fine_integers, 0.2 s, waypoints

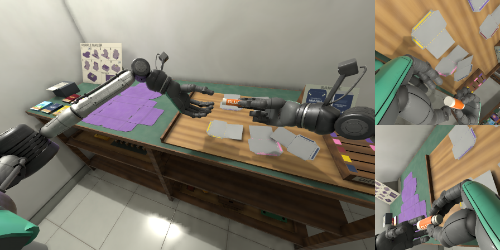R 559 -10 970, -1 100 0, 85 1 -53, 12, tips 15 32 124, 23 59 125, 6 60 125, -10 43 56, -22 42 51. L 564 90 969, 1 -100 0, -26 0 97, 38, tips 15 -20 124, 21 -73 125, 4 -73 125, -12 -74 122, -28 -76 109. Base. Head 18 29. Camera 190 28 1204, 69 27 -67, 30 -95 -7
55889,-964,97035,-14197,-7914,-7769,1185,1519,3241,12438,2347,5868,12495,636,5984,12524,-999,4299,5601,-2195,4184,5093,56427,9011,96921,15615,-2006,2090,3800,1528,-2036,12388,2093,-7340,12542,412,-7332,12510,-1237,-7408,12167,-2758,-7615,10932,0,0,0,3153,5109

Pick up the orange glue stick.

55902,-975,97028,-14202,-7917,-7767,0,1614,4634,12035,2238,5304,12294,582,5302,12247,-1009,4322,5582,-2140,4144,5134,56058,6587,96983,15583,-2003,1956,3852,1540,-2003,12393,2090,-7360,12545,414,-7351,12516,-1241,-7349,12167,-2752,-7627,10933,2,17,-2,3147,5110
